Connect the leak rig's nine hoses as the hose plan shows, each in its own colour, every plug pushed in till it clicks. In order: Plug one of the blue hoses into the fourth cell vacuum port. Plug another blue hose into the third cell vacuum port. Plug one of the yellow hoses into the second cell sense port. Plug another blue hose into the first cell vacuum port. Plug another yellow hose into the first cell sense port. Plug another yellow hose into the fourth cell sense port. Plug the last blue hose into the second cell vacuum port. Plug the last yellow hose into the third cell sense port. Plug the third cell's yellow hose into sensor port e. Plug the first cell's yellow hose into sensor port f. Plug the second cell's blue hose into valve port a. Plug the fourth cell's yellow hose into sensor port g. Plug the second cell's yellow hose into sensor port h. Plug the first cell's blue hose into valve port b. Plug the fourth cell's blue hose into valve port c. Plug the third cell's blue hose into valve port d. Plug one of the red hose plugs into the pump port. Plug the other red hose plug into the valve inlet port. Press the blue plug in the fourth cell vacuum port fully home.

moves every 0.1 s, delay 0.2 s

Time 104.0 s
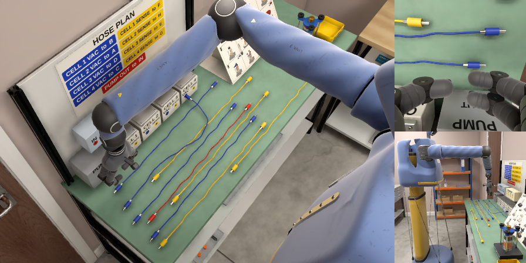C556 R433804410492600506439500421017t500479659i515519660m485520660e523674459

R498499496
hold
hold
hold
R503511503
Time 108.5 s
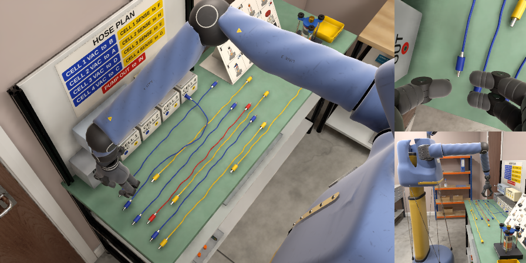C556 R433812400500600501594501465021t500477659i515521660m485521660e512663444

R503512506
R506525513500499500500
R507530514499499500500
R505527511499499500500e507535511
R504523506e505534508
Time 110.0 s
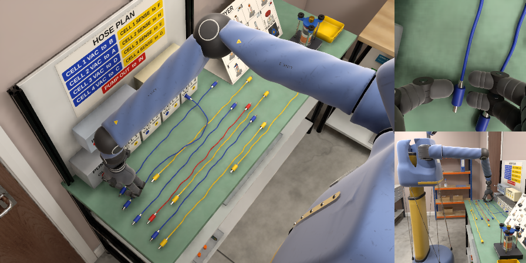C556 R435828406500600500594500466015t500481658i515519659m485518659e514678447

Ri500496501m500496501
R501502499t500498500i500495500m500501500
Ri500495500m500501500
Ri500495500
Ri500495500
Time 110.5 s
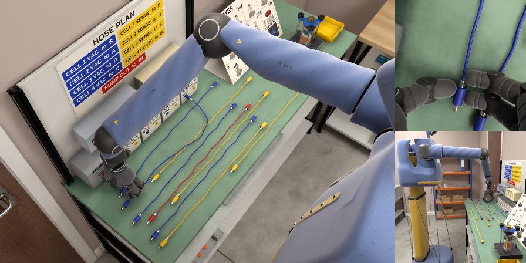C556 R435828406500600500594500466009t500483659i515514660m485516660e514677447

Ri500495500
Ri500495500
Ri500495500
Rt500502500i500499500m500499500
Rt500505498i500498498m500497499
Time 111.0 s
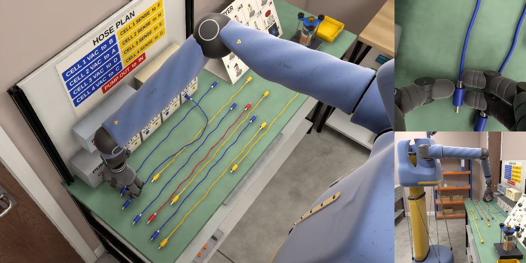C556 R435828406500600500594500466009t500481658i515510660m485516660e514678447

Rt500507497i500496497m500495498
R500500499
R501490500
R505477503500503500500
R516467511500511500500i500495498
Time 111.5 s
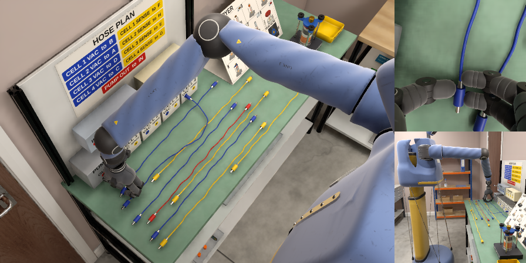C556 R435828406500600500594500466007t500483658i515510659m485515659e514678447

R528465519500519500500
R537473526500525500500e533487540
R540483529500528500500e536494540
R538491528499529499500e536502537
R536496526499529499500
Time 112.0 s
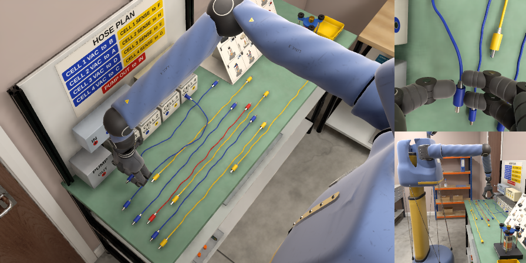C556 R446814415499600500582501443007t500483658i515510660m485515659e526668462

R535499526500529499500
R534499524500529499500
R533499525500529499500
R532499525500529499500e533508523
R531499527500529499500
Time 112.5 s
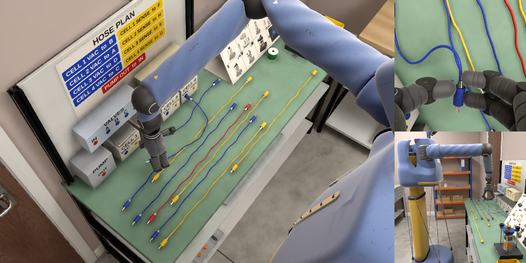C556 R465812430499600500540500408007t500483658i515510660m485515659e546671480

R531499529500529500500
R529500532500529500500
R526499535500529499500e536504518
R520500542500528499500e532503514
R513500547500527500500e530506513
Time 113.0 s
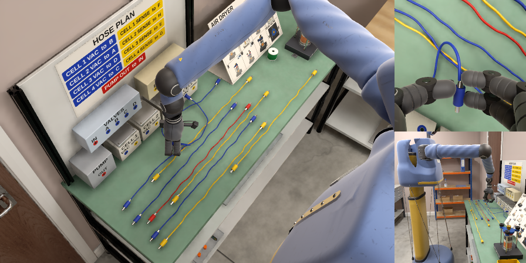C556 R482812446499600500486500401007t500483658i515510660m485515659e567675493

R502504548500524500500e520508508
R495513542500519499500e507515502
R487513534501510500500e494511497
R485516524501503500500t500505498
R487516514t500506498
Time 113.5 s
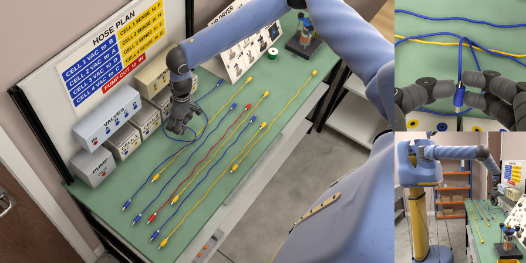C556 R487815471500600499442499418007t500483658i515510660m485515659e579679499

R490511509
R494504504m500495498
Rt500505498i500495498m500496499
Rt500504498i500496498
hold
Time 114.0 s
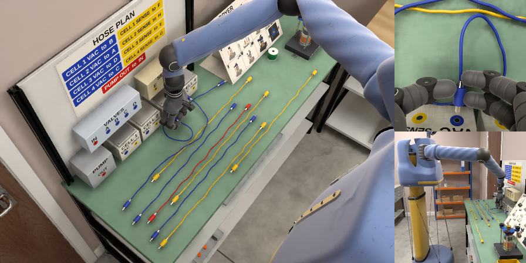C556 R481822479501600499440500420007t500483658i515510660m485515660e574683496

R500499499
hold
hold
R497497502t500505498i500495498
R494496505500499500500t500506497i500494497m500494497
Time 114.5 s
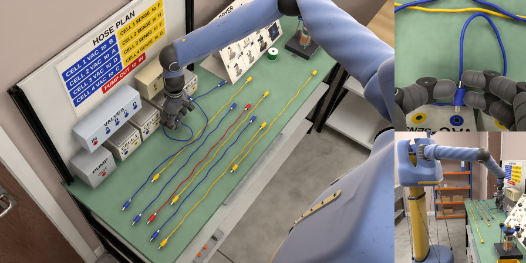C556 R481822479500600500440500420007t500483658i515511660m485515660e574683496

R493496504
R495498502
R496498502
R496498502
Rt500507497i500493497
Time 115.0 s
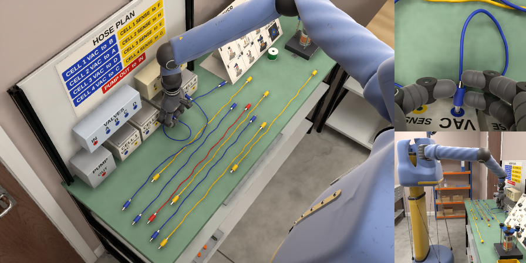C556 R478821482500600499441500419007t500483658i515510660m485515660e573682496

Rt500508496m500493497
Ri500492496
Rt500509495m500492496
hold
Rt500510495i500491495m500491496
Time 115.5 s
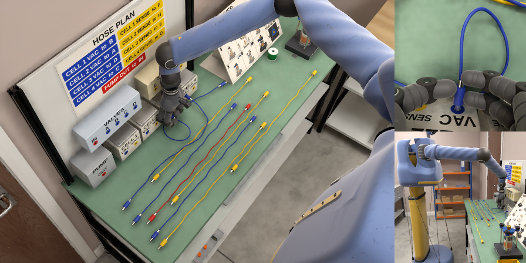C556 R477821482500600499441500419006t500484658i515510660m485515660e572683495

R498498501t500515491i500487492m500487493
R497498502500500499500t500517490i500485491m500485492
R495498503
R494498504
R494498504
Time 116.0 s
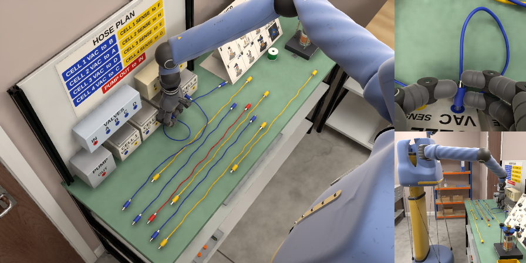C556 R477821483501600499441500419005t500485658i515510660m485515660e571683495

R493498505
R493498505
hold
hold
hold
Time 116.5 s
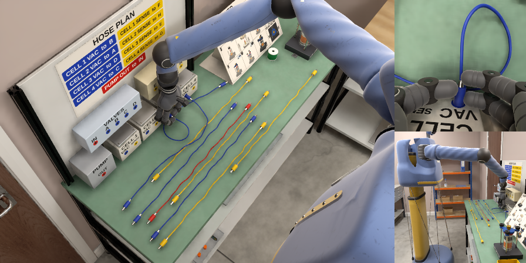C556 R475821484501600499441500419004t500486657i515510660m485515660e570683494

hold
hold
hold
hold
R498498501
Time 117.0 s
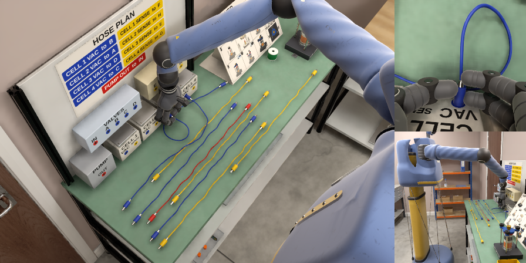C556 R475821484500600500442500419004t500486657i515510660m485515660e570683494

R499498499t500511493i500489493m500489493
Rt500502498i500500497m500497497
R500496499t500495501i500508499m500503499
R503487496t500494502i500509500m500504500
R509477490500500499500t500494502i500509500m500504499e506487504
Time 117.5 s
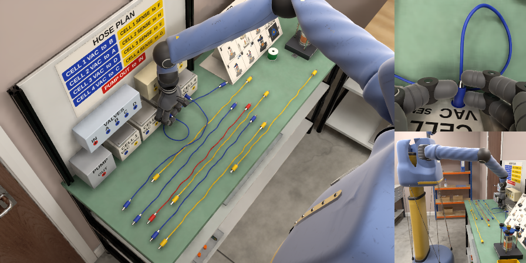C556 R475821484501600500442500419005t500485657i515511660m485515660e570683494

R519473477500495499500i500504501m500503500e511483507
R524476464500488500500t500499500m500501500e512482507
R513485457500479500500e499487500
R498493455500473499500t500501500i500499500
R489501457500470499500
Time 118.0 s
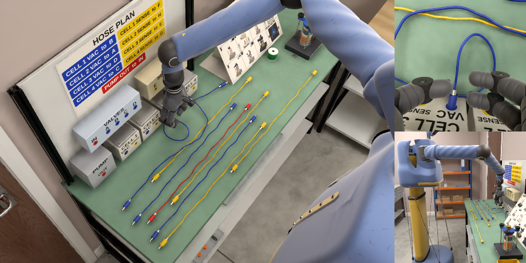C556 R482812475501600500449500414019t500478659i515520660m485520660e576675497

R485500462499469499500
R486499466499470499500
R488499466500470500500e474492486
R488499467500470500500
R487499468500470500500
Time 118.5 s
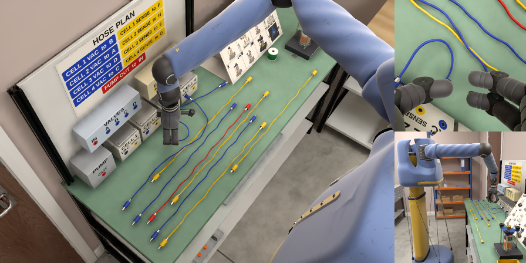C556 R478811454501600500501500400017t500479659i515519660m485520660e564672492

R486500468500470500500
R485501466500470500500
R484500464500470500500e474494482
R485500463499470500500e472493479
R485500463499473500500e473495479
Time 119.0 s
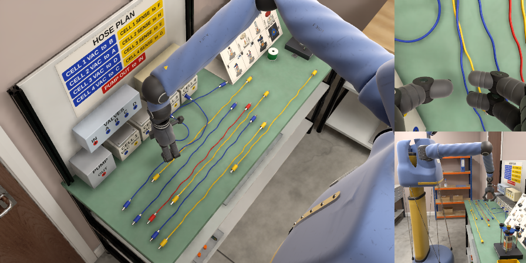C556 R471811437501600501555500417017t500479659i515519660m485520660e550668483

R484499464500477501500e473497477
R487501469500483501500
R490500475500490500500
R494498486500496500500
hold
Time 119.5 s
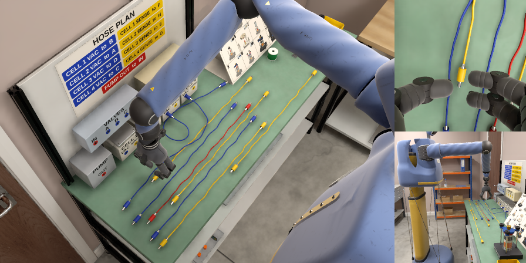C556 R463812418500600500587500451017t500479659i515519660m485519660e535665471

hold
hold
R505510504500501500500t500498500i500502500m500502500
R510521509500502500500
R511526510499502500500
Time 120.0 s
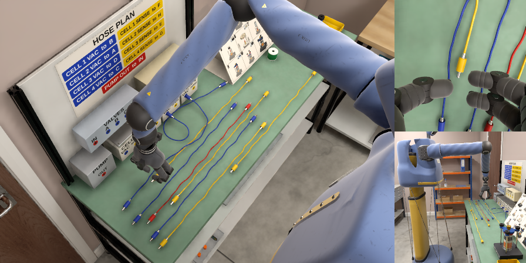C556 R461812415500600500589500454017t500479659i515519660m485519660e533665469

R508523508500502501500
R505520504
R502514500500500500500
R504508496500498500500
R506503494500496500500e499501499
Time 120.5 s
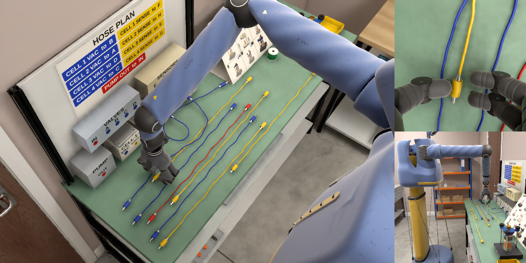C556 R465824420500600500587500451021t500477659i515521660m485521660e536674472

R504502496e498499498
R501502498e499503499
hold
hold
hold
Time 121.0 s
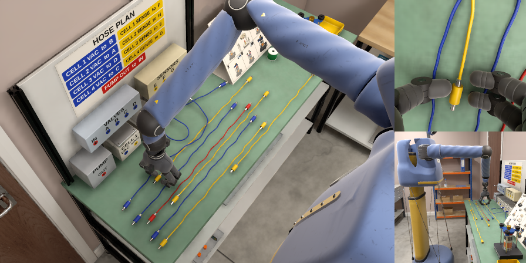C556 R467828418500600499589500454021t500477659i515521660m485521660e535675472

hold
Rt500506500i500495500m500495500
hold
hold
Rt500503500i500495500m500495500
Rt500503500i500495500m500495500
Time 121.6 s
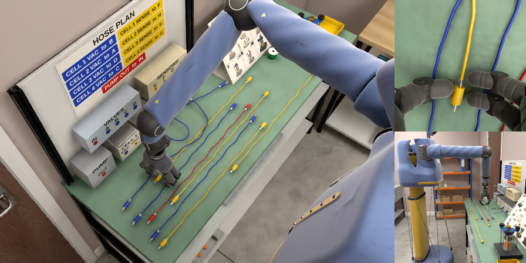C556 R467828418500600499589500454014t500481658i515518660m485518660e535675472

Rt500498500m500499500
Ri500495500m500501500
Ri500495500
Ri500495500
Ri500495500
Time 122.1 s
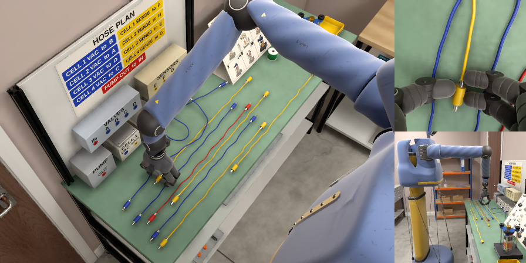C556 R467828418500600499589500454010t500482658i515513660m485515660e535675472

Rt500501500i500499500
Rt500504499i500499499m500498499
Rt500506498i500497498m500496498
Rt500507497i500496498m500495498
R500495499i500495498m500495498
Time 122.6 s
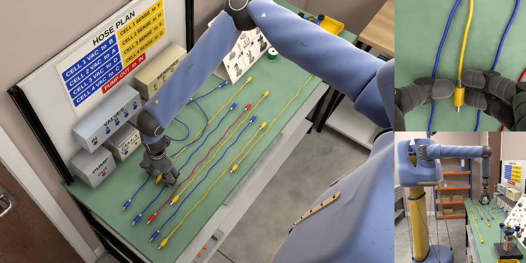C556 R467828418500600499589500454009t500481658i515510660m485516660e535675472

R500484500500501500500
R502474504501507501500m500495498
R504469510501518501500
R506473515500525500500
R506479519500528500500t500506497
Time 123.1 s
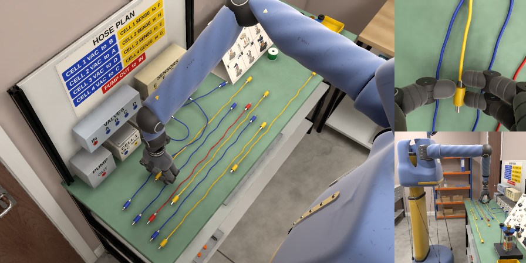C556 R467822420499600500587501450007t500483658i515510660m485515660e537671474

R506486520501529500500
R505491519501528500500
R505494519501528500500i500494497e513501510
R506495519501528500500
R506496520501528500500
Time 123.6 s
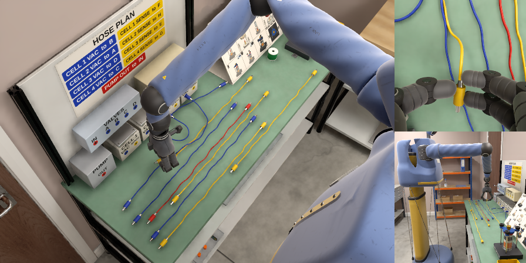C556 R471812430499600501551502414007t500483658i515510660m485515660e548670482

R507499520501529500500
R506499520501528500500
R506500520501528500500e511508507
R504500521501528500500e510506506
R503501522501528499500
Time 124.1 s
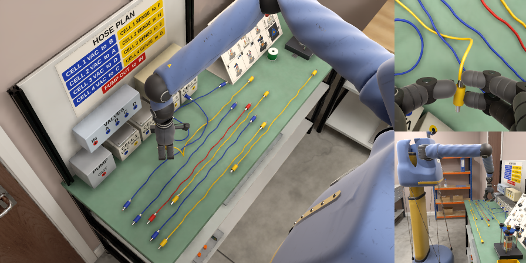C556 R474811441500600503499503400007t500483658i515510660m485515660e556673487

R502504526501528499500
R501508529501527500500
R497511531501522500500
R492513527501511500500
R490514521t500505498i500495498
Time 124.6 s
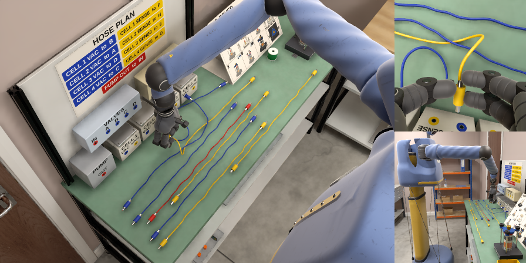C556 R475814456502600503448504414007t500483658i515510660m485515660e562678491

R489512514i500495497e492507495
R492508507t500506497i500494497m500495498
R496503502t500505498i500495497
Rt500504498m500496498
Ri500496498
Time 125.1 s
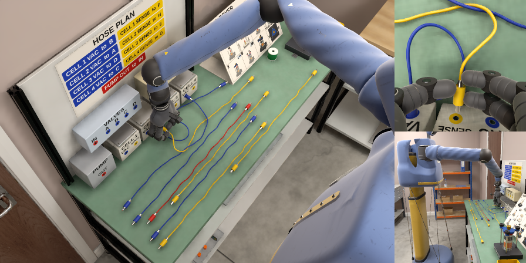C556 R470821466503600503440505420007t500483658i515510660m485515660e560683489

hold
hold
R497498501500499499500t500505498i500495497
R495497503t500506497i500494497m500495498
R494498503500499499500m500494498
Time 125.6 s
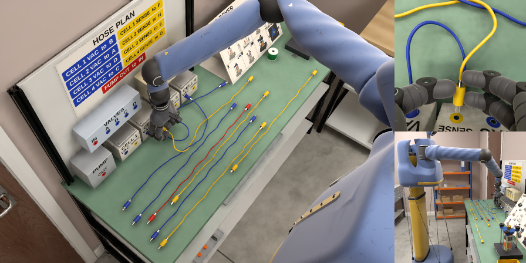C556 R470821467503600504440505420007t500483658i515510660m485515660e560683489

R495498502
R496498502
R497498502
R498499500
hold
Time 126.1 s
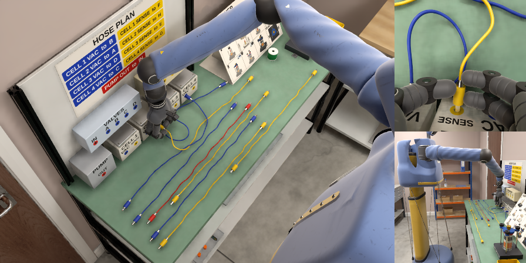C556 R468821469504600503442505419006t500483658i515510660m485515660e557683488

Rt500507497i500493497m500494497
Rt500508496i500492496m500493496
Rt500511494i500490495m500491495
R498498500t500516490i500486491m500486492
R496497502499500499500t500517490i500485491
R495497503t500517490m500485492
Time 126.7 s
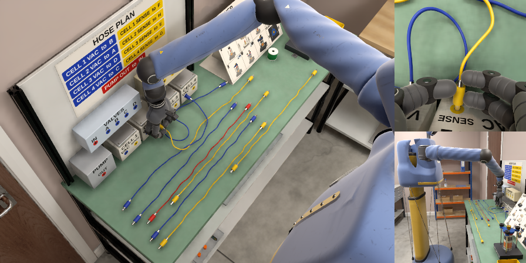C556 R467821469504600504442505419005t500484658i515510660m485514660e557683487

R494498504
R494498504
R493498504500499500500
R494498504
hold
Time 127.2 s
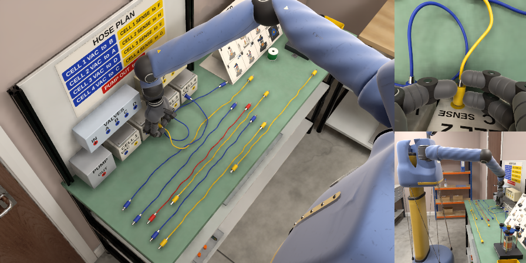C556 R466821470505600502442505419004t500485658i515510660m485514660e555684486

R496498502
hold
hold
R498498500t500512493i500490494m500490494
R500498499t500502498i500501498m500499498
Rt500495501i500508500m500505500
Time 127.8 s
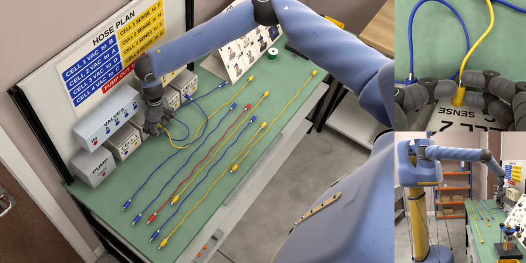C556 R465821471505600503443505418004t500485658i515510660m485514660e555684486

R500496498t500494501i500509500m500505500
R503487495i500509500m500505500
R509479492i500504500m500504500
R523475485500503499500i500501500m500502500e516486510
R536476482500508500500t500501500m500500499e527487516
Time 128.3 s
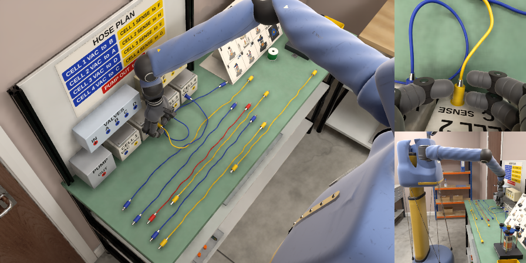C556 R466819470505600503443505418016t500479658i515519660m485519660e556682487

R546485495500515500500t500501500m500499500e541496521
R553493512499522500500e552504524
R550498522499527501500e553507522
R544500525499528501500e550506518
R542502525499529500500e548509515
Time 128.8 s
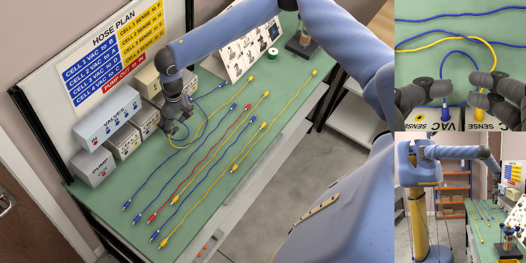C556 R486810468504600502427505432018t500479659i515520660m485520660e575678497

R539499524500528500500e545507512
R538500524500528501500e545507510
R537500523500528501500e547505509
R539501525501528501500e545506507
R540501525501528501500e546507505
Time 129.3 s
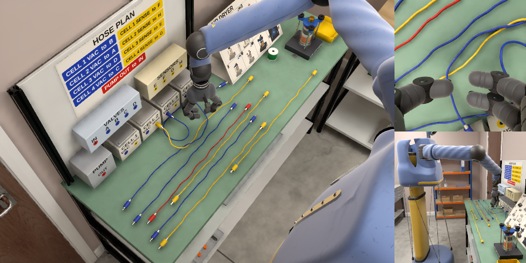C556 R508810482503600499402502479017t500479659i515520660m485519660e602680505

R540499526501527501500e548502504
R541501525501524500500e545504502
R537499523500520500500e541504500
R531498521500516500500e535501499
R526501515501510500500e526501499
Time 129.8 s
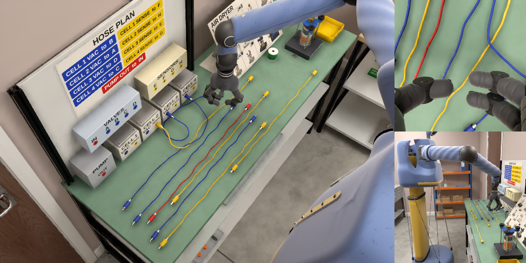C556 R530812497501600500405501530017t500480659i515520660m485519660e627682508

R519500511501505500500e519501499
R510498506e511501499
R503498501500501500500e501499500
Re500501500
hold
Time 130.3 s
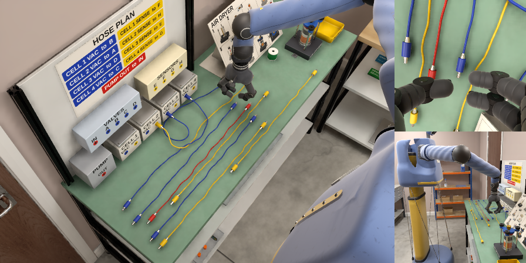C556 R542812505500600500411500546017t500480659i515520660m485519660e641682507

hold
R496510492t500498500i500501500m500502500
R493522486500501500500
R493527485501502500500
R495525489i500501500
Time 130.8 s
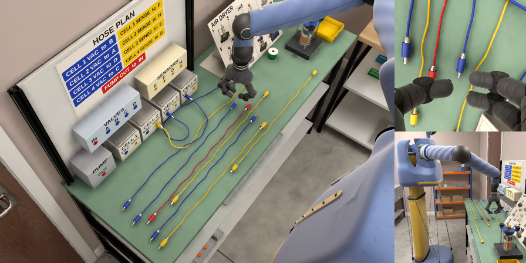C556 R542812505500600500412500547017t500479659i515520660m485519660e640683508

R498520492e492511499
R500514496e495505500
R502506497500501500500e499504500
R503502497500502500500
R501501497
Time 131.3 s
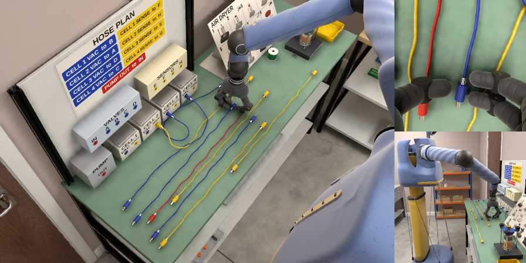C556 R539826500500600501412500548021t500478659i515521660m485521660e634689507

R501503498
hold
hold
Rt500505500i500495500m500495500
hold
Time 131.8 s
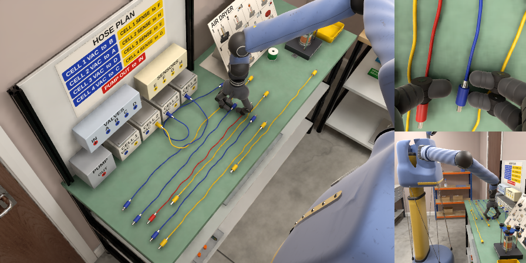C556 R540828499500600500413500550021t500478658i515521660m485521660e635690507

hold
Rt500503500i500496500m500495500
Rt500503500i500496500m500495500
Ri500496500
R500501498t500498500i500496500m500501500
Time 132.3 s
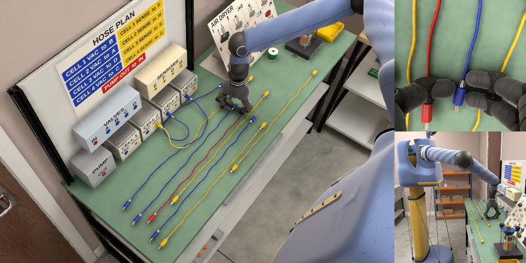C556 R540828499500600500413500550011t500482658i515516660m485516660e635690507

Ri500495500
hold
Ri500495500
Ri500495500
Rt500501500i500500501
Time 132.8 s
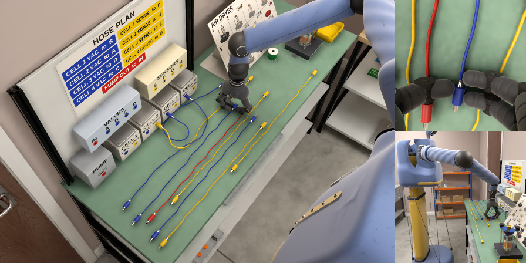C556 R539828499500600500413500550010t500481658i515512660m485515660e635690507

Rt500504499i500499499m500498499
Rt500506498i500498498m500496498
Rt500507497i500496498m500495498
hold
R500494498
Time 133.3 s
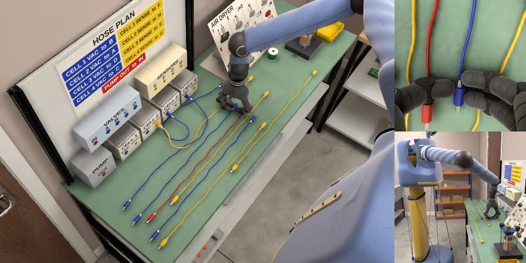C556 R540828499500600500413500550008t500482658i515511659m485515659e635690507

R499483496t500505498
R491472490500497500500m500495498
R480465481500491500500
R468467473500486500500e470487501
R459477465500482499500e455489500
